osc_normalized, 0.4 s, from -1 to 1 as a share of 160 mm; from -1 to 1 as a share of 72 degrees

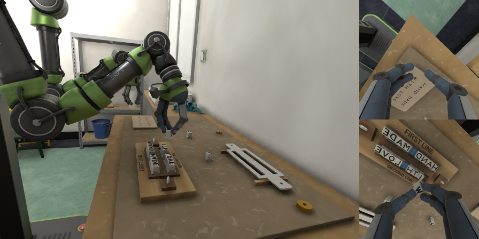R 504 -200 907, -2 4 -100, -64 77 4, 7, tips 0 -13 145, 12 13 147, -12 9 146. L 407 289 897, 0 -1 -100, 83 56 0, 21, tips 0 20 146, 12 -19 147, -12 -18 147. Base. Camera 380 -706 1080, 28 92 -27, 96 -27 7

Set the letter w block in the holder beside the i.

[-0.044, 0.074, -0.122, -0.003, 0.000, 0.164, 1.00, 0.000, 0.000, 0.000, 0.000, 0.000, 0.000, 0.000, 0.000, 0.000, 0.000, 0.000, 0.000, 0.000, 0.000, 0.000, 0.67, 0.000, 0.000, 0.000, 0.000, 0.000, 0.000, 0.000, 0.000, 0.000, 0.000, 0.000, 0.000]
